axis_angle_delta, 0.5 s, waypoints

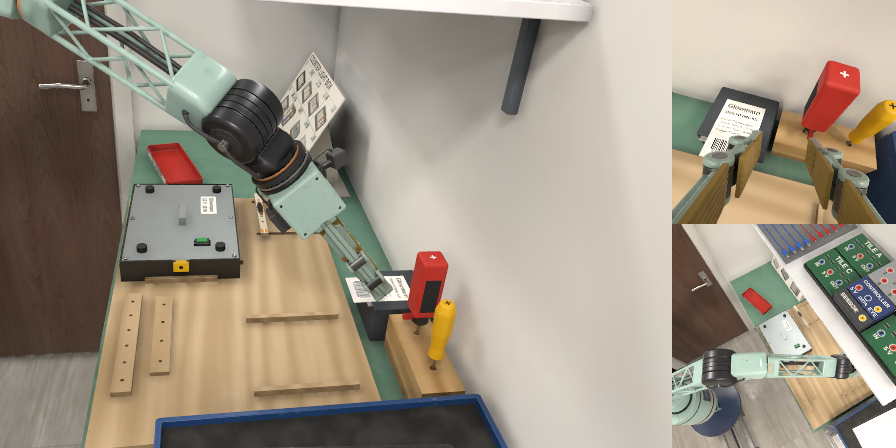R 1109 -393 167, 63 1 -78, 10 -99 7, 58. Base. Camera 834 -1203 739, 22 84 -49, 98 -19 10

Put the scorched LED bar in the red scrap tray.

position: -5.2 17.3 -2.8; rotation: -0.30 0.37 0.88 35.9
base: 0.0 0.0 0.0
